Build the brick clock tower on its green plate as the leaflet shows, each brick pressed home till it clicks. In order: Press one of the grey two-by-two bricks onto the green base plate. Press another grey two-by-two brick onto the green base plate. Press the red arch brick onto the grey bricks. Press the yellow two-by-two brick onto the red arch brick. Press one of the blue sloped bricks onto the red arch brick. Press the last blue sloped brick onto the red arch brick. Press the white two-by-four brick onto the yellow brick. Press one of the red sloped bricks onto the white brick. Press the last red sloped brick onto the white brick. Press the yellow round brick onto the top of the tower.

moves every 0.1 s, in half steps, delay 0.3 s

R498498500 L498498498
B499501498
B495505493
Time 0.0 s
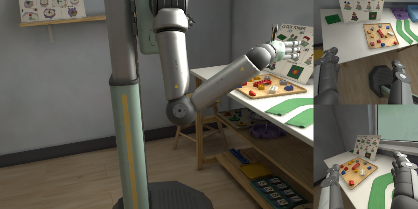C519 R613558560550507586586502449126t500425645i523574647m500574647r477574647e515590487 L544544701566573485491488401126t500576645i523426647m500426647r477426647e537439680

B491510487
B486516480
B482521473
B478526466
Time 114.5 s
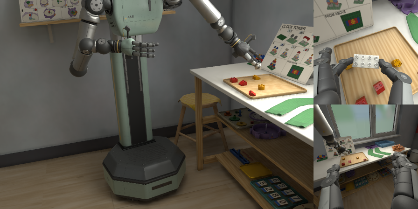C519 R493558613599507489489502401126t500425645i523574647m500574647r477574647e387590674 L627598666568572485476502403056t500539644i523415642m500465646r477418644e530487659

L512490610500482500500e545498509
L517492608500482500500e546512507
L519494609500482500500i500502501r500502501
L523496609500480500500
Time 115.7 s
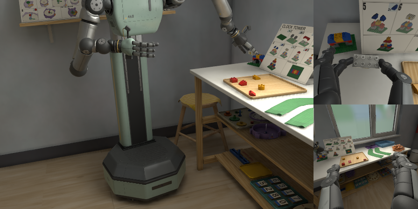C519 R494558613599507489489502401126t500425645i523574647m500574647r477574647e387590674 L641595736568572514518502402056t500539644i523421645m500465646r477422645e566489671

L559510587500482500500e559526553
L555512572502484500500e547526545
L545514553500484500500
L529512531500488498500
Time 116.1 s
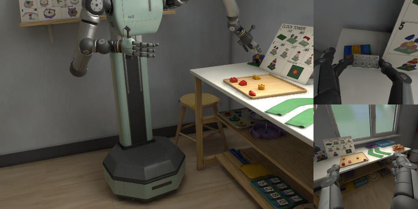C519 R494558613599507489489502401126t500425645i523574647m500574647r477574647e387590674 L653596757565572523531502405056t500539644i523421645m500465646r477422645e582493683

L514510516500492498500
L504504504
L500500502
hold
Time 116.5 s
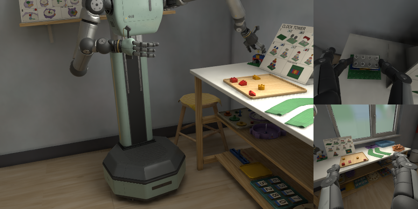C519 R494558613599507489489502401126t500425645i523574647m500574647r477574647e387590674 L661600768563572530541503409056t500539644i523421645m500465646r477422645e590498691

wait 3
L496496500
L494496499
hold
L498498500
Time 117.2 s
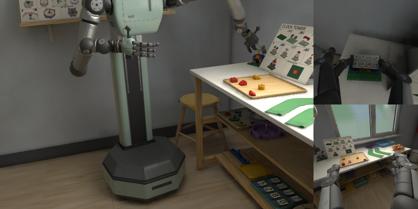C519 R494558613599507489489502401126t500425645i523574647m500574647r477574647e387590674 L662600768563572531542503409056t500539644i523421645m500465646r477422645e591499691

hold
hold
L492502499
L486506497502498500500
L488508497
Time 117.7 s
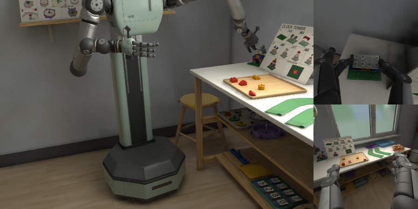C519 R494558613599507489489502401126t500425645i523574647m500574647r477574647e387590674 L662600768563572531541503409056t500539644i523421645m500465646r477422645e590499691

L494506499
L498504500
L502502500
L500502502
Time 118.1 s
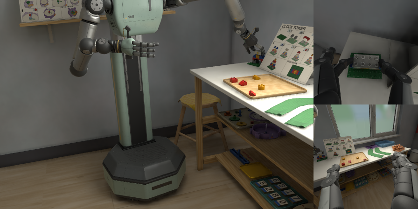C519 R494558613599507489489502401126t500425645i523574647m500574647r477574647e387590674 L660602767562572532542504409056t500539644i523421645m500465646r477422645e589500690

L497502506
L496506504
L494512501
L496522500
L498532500
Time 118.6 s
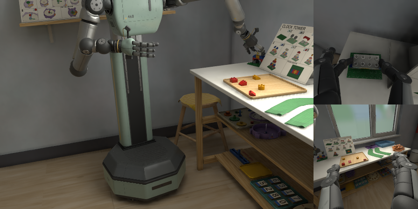C519 R494558613599507489489502401126t500425645i523574647m500574647r477574647e387590674 L660602767562571532542503409056t500539644i523421645m500465646r477422645e590501690

L498532500e507518507
Le504506504
hold
hold
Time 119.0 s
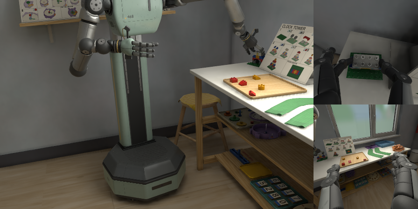C519 R493558613599507489489502401126t500425645i523574647m500574647r477574647e387590674 L660604767563570532542504409056t500539644i523421645m500465646r477422645e590503690

L498516500t500472493i500501500m500541485
L498506500t500490499m500515498
L498502502t500501500i500499500m500500501
L498500502i500499500
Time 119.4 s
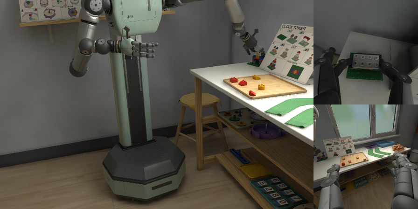C519 R493558613599507489489502401126t500425645i523574647m500574647r477574647e387590674 L660604767564570532542504409056t500538644i523421645m500464646r477422645e590502690

Lt500501500m500500499
L498496502m500500499
L498490500t500503500m500498500
L498480500t500506500i500492496m500494500r500492496
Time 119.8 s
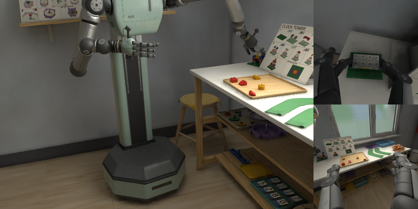C519 R494558613599507489489502401126t500425645i523574647m500574647r477574647e387590674 L660604767562571532542504409061t500540644i523421645m500462647r477422645e590501690

L498472502t500509500i500487492m500490500r500486492
L498470502t500506500i500487492m500493500r500486492
L498482502i500488492r500487491
Li500488491r500488491
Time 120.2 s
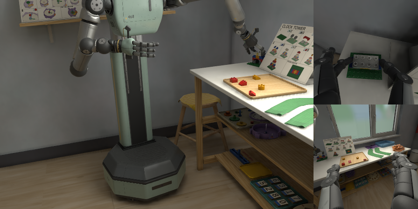C519 R494558613599507489489502401126t500425645i523574647m500574647r477574647e387590674 L660602767562572532542504409065t500543644i523420644m500460646r477421645e589500690

Lr500490492
Lt500499500i500494495
Lr500496497
hold
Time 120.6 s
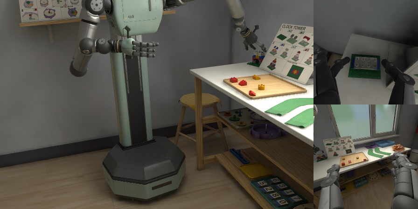C519 R494558613599507489489502401126t500425645i523574647m500574647r477574647e387590674 L660598767562572532542504409078t500549645i523404635m500453646r477405635e589497689

L494498495t500497500m500504500
L489498489500500502500t500494500m500508500
L477498473497500506500t500491500m500511500e487482489
L464496458495502512500t500490500m500512500e478468482
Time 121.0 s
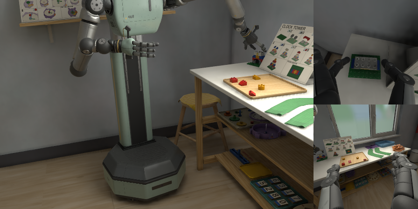C519 R494558613599507489489502401126t500425645i523574647m500574647r477574647e387590674 L660598767562572532542504409078t500548645i523398629m500453646r477397629e589497689

L454496441495502513500t500489500m500506500e467466472
L446498426497502514500t500494500m500505500e454464463
L439500413497504514500t500496500m500504500
L441498411494504515500t500500501m500501500
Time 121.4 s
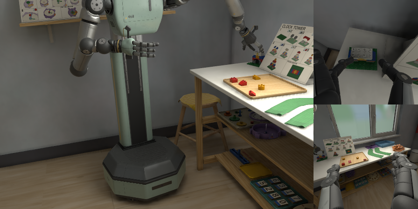C519 R494558613599507489489502401126t500425645i523574647m500574647r477574647e387590674 L654598760558576530541504409058t500540645i523398629m500465646r477398629e586494687

L445498410494502515500t500492499i500501501m500513498r500502502
L447502410494502515500t500499500i500500499m500501500r500500499e443466470
L449502410495502513500t500498500m500502500e444468474
L449502410497502514500m500496501e437488467
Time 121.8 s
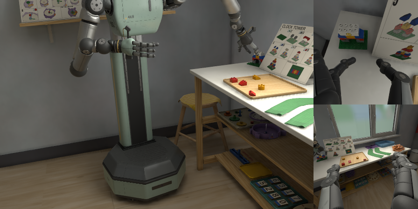C519 R494558613599507489489502401126t500425645i523574647m500574647r477574647e387590674 L642598740550583525539505408050t500536645i523398630m500468646r477398629e574486678

L451502408496504516500t500499500i500496496r500496497e432500463
L452504404494504515500t500499500i500496496r500496496
L454504405494502515500i500496496
L458504407494502515500i500496496r500499499
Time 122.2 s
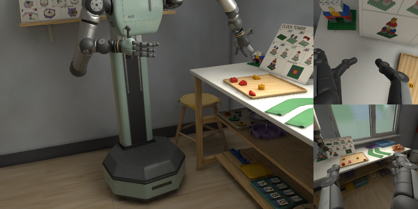C519 R494558613599507489489502401126t500425645i523574647m500574647r477574647e387590674 L631599720541588522536506407045t500533645i523401633m500471646r477401632e561481671

L460506405496504516500i500496496
L462508403496504516500i500496496e474488495
L462508401496502516500e484490498
L464508400494502515500e490496499
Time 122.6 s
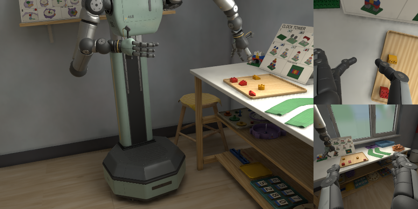C519 R493558613599507489489502401126t500425645i523574647m500574647r477574647e387590674 L621601698531593518534507406045t500532645i523401633m500470646r477397629e549479666

L466512400494504515500e496502498
L468514400496504516500i500496496e495518491
L473516411497502514500e497530488
L480520427497502514500e505536488
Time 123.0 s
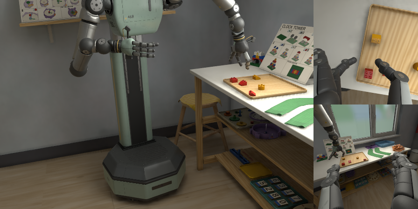C519 R493558613599507489489502401126t500425645i523574647m500574647r477574647e387590674 L613603676520597515531508405045t500532645i523402633m500470646r477397629e544477666

L487518448497502512500e509534491
L493518473497502508500i500496496
L497512490498502504500
hold
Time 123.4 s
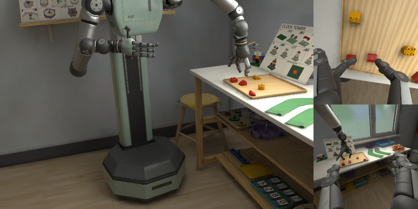C519 R493558613599507489489502401126t500425645i523574647m500574647r477574647e387590674 L607607657510599512528509405045t500532645i523402633m500470646r477397629e543482663

hold
Li500496496
hold
hold
L500500502
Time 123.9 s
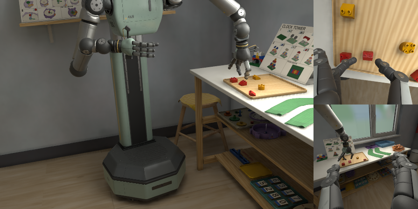C519 R493558613599507489489502401126t500425645i523574647m500574647r477574647e387590674 L607609655508599511527509404045t500532645i523402633m500470646r477397629e545485663

L502500502i500496496
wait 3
L498514502t500497500i500495495m500503500e501520494
L496528500500498502500t500495500m500505500e499538490
L496534498e501542490
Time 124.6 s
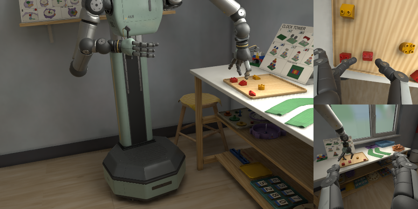C519 R493558613599507489489502401126t500425645i523574647m500574647r477574647e387590674 L607609655508599511527509404045t500532645i523403634m500470646r477397629e545485663

L498530498t500495500m500505500e507532495
L500522502t500495500m500505500e508518499
L500514504t500495500m500505500
L500506502t500495500m500505500
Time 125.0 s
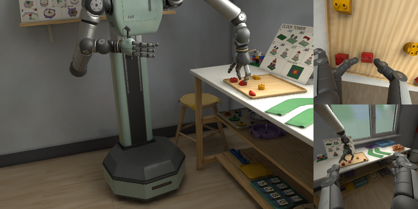C519 R493558613599507489489502401126t500425645i523574647m500574647r477574647e387590674 L606615654507599512528509404037t500528645i523402633m500474646r477397629e545491661

Lt500501500m500501500
Lt500489496i500497497m500518493r500503502
Lt500477490i500499500m500536482r500506505
L500498502t500467483i500503502m500546470r500506505
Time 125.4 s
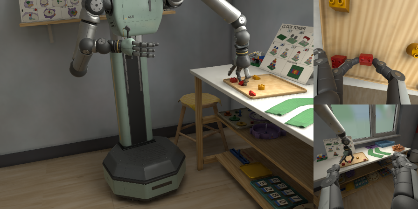C519 R493558613599507489489502401126t500425645i523574647m500574647r477574647e387590674 L607618654507599511528509404029t500524645i523402633m500478647r477397629e546494661

L500496502t500468484i500505504m500544472r500506505
L500486504t500468484i500506505m500544472r500506505
L501476506i500507505r500507505
L508458517500504500500i500505503m500545472r500507504
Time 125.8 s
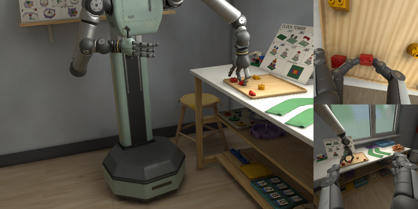C519 R493558613599507489489502401126t500425645i523574647m500574647r477574647e387590674 L607618654507599511528509404025t500523644i523404635m500480645r477403633e546494661

L515442534500510500500i500503502r500507504
L522436555498520500500i500504502r500507504
L532438576500528500500i500505503r500507504
L539448587500532500500i500504502r500507504e515474512
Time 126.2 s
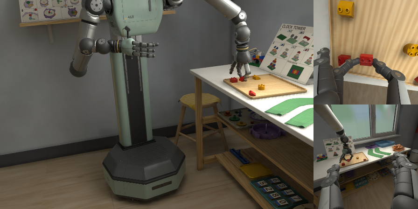C519 R493558613599507489489502401126t500425645i523574647m500574647r477574647e387590674 L608611656508599511526509404025t500523644i523411640m500480645r477411639e545490661

L541458591500532500500i500504502r500506503e529480515
L542466597500532500500
L544472597500532500500i500503502r500503501
L544476597502532500500i500503502
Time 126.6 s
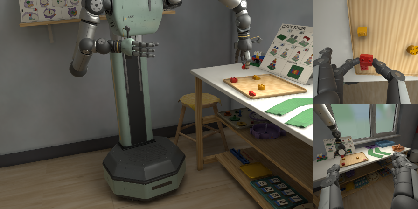C519 R493558613599507489489502401126t500425645i523574647m500574647r477574647e387590674 L615599673510599509505508400025t500523644i523416642m500480645r477418643e545483663

L542480599502532500500
L542484599500532500500i500501500
L544486599500534500500e572496542
L544488601500534500500e577490552
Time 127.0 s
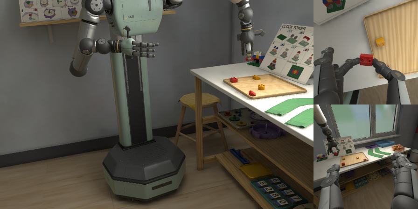C519 R494558613599507489489502401126t500425645i523574647m500574647r477574647e387590674 L624593694512599507481509402025t500523644i523419644m500480645r477422645e554481667

L544490599500532500500i500501500e575498554
L546492599500532500500e574510556
L544494599500532500500i500503501e572516560
L542496601500532500500e569516566
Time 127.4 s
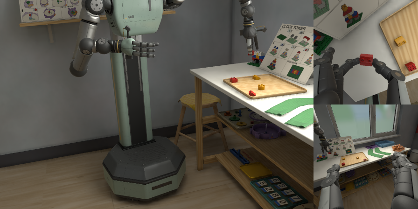C519 R494558613599507489489502401126t500425645i523574647m500574647r477574647e387590674 L634591716513599503457508410025t500523644i523420644m500480645r477422645e568481676

L542498599500534498500
L544500599500534498500
L544502601500532500500
L544506599500532500500
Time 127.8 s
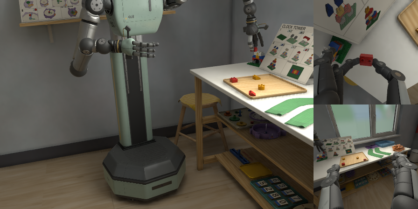C519 R494558613599507489489502401126t500425645i523574647m500574647r477574647e387590674 L644590737513599500437508423025t500523644i523422645m500480645r477422645e585483690

L542510597500532498500
L534512582500530498500
L525514563500528500500
L516512540500520500500
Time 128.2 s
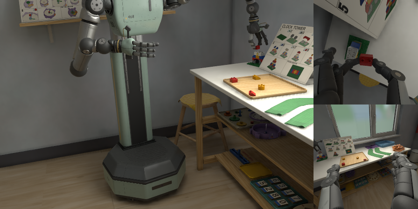C519 R494558613599507489489502401126t500425645i523574647m500574647r477574647e387590674 L654591759512599496419508441025t500523644i523422645m500480645r477422645e598489708

L508512521500512498500
L501506508
L498500502500502498500
hold
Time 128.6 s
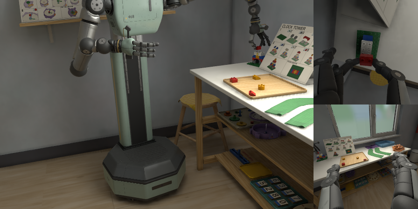C519 R494558614599507489489502401126t500425645i523574647m500574647r477574647e387590674 L659595771511599494410508457025t500523644i523422645m500480645r477422645e605494723

hold
hold
hold
L496498500
hold
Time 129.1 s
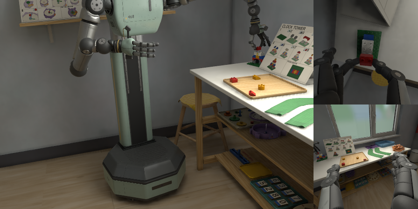C519 R494558613599507489489502401126t500425645i523574647m500574647r477574647e387590674 L659595772512599494410509458025t500523644i523422645m500480645r477422645e605495724

L496496500
hold
hold
L498498500
L500500500
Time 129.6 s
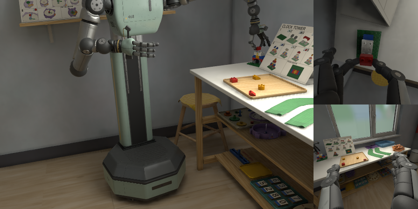C519 R494558613599507489489502401126t500425645i523574647m500574647r477574647e387590674 L659595771512599494410509458025t500523644i523422645m500480645r477422645e605495724

L502506498500502502500
L502510498498502502500
L500508500e501498508
L498504502
L496502504
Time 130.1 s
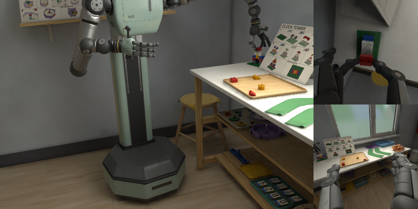C519 R494558613599507489489502401126t500425645i523574647m500574647r477574647e387590674 L659597771511599494409508459025t500523644i523422645m500480645r477422645e605496724

L496500504
L496500500
L496502498
L500506496
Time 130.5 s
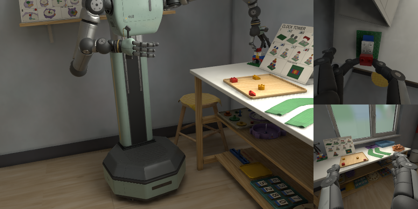C519 R494558613599507489489502401126t500425645i523574647m500574647r477574647e387590674 L659598771512599493409508459025t500522644i523422645m500480645r477422645e605496726

L502518498
L500532500
L500534500
hold
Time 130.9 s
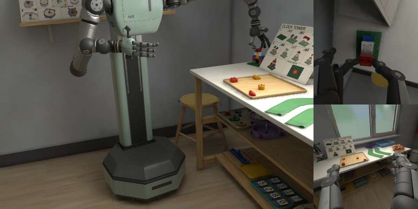C519 R494558613599507489489502401126t500425645i523574647m500574647r477574647e387590674 L659598771512599493409508459024t500522643i523422645m500480645r477422645e605496726

L502532502500500502500
hold
hold
L502518502t500485495m500527490
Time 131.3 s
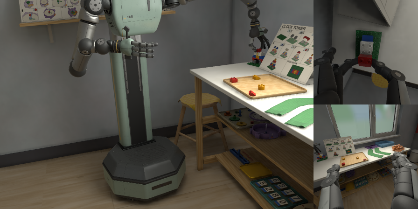C519 R493558613599506489489502401126t500425645i523574647m500574647r477574647e387590674 L659600771512599493409509459024t500520642i523422645m500478645r477422645e606498726

L500506500t500501500m500501500
L498502500m500501500
L498500500m500501500
L498496502t500500499m500501500
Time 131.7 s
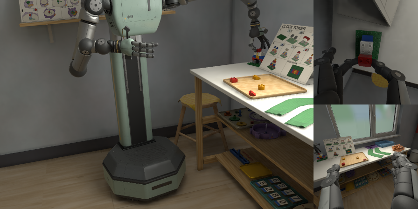C519 R493558613599507489489502401126t500425645i523574647m500574647r477574647e387590674 L659599771512599494409508459025t500520642i523422645m500478646r477422645e606498726

L496492502t500501500m500500499
L496486500t500504500i500498499m500496499r500498499
L494474495t500508502i500488494m500493500r500488494
L488458483500498500500t500510503i500486492m500493501r500486492
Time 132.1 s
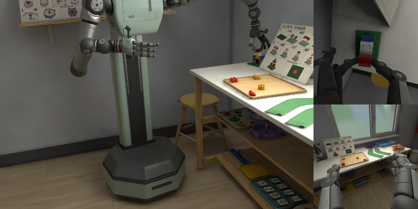C519 R494558613599507489489502401126t500425645i523574647m500574647r477574647e387590674 L659600771511599493409508459029t500523642i523422645m500476646r477422645e605497725

L478446465498496500500t500506502i500486492m500496501r500486492
L466444444498492500500i500487491r500487491e472454441
L458450425498486498500i500490492r500490492e459434433
L455460413496484498500i500491493r500492493e450438426
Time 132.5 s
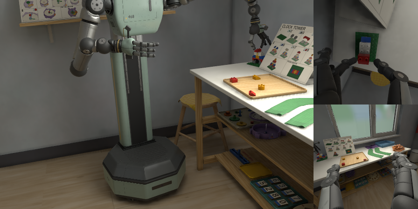C519 R494558613599507489489502401126t500425645i523574647m500574647r477574647e387590674 L658593768512599493409508458043t500530644i523412640m500470646r477412639e604494722

L451472408496486500500t500501500r500495496e448458424
L454480405498486502500
L456486403498486500500
L456490403496486500500
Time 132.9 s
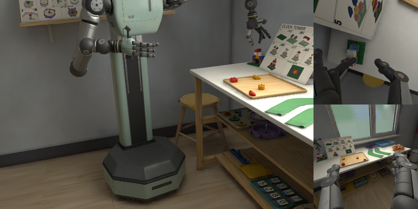C519 R494558613599507489489502401126t500425645i523574647m500574647r477574647e387590674 L649584751514599492414508449044t500531644i523399631m500469646r477400631e596482708

L454492403496486500500
L456496403498486500500
L458498403498484500500e428488442
L460500403496486500500e429488450
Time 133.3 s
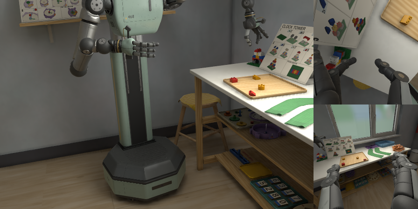C519 R494558613599507489489502401126t500425645i523574647m500574647r477574647e387590674 L640581729515599492420507440045t500532644i523397629m500469646r477398629e583477690

L460502403496486500500e426494454
L460506401496486498500e424502456
L462506399496486498500e426504460
L463508397498486498500e427506464
